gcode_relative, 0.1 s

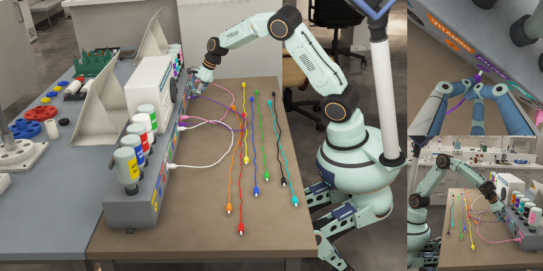R 466 -437 60, 47 -18 -86, -22 -97 9, 6, tips 0 -6 145, -11 -6 127, -6 13 148. Base. Camera 819 1266 767, -19 -86 -47, -96 26 -9

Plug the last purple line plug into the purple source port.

G91 G1 X1.6 Y-0.3 Z0.1 A0.0 B0.0 C0.0 S0.0
